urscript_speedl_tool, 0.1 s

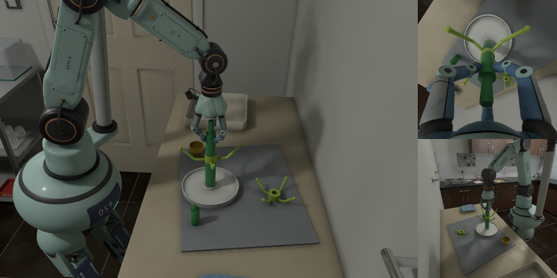R 9 595 892, -1 100 -1, 94 1 33, 23, tips 0 -20 144, 16 10 144, -17 10 144. Base. Camera 818, 0 56 83, 100 0 0

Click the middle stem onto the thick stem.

speedl(in_tool([0.000, -0.001, -0.037, 0.00, 0.00, 0.00]), a=5)
rq_move(239)
set_thumb([0.000, 0.000, 0.000])
set_index([0.000, 0.000, 0.000])
set_middle([0.000, 0.000, 0.000])
set_base([0.000, 0.000, 0.00])
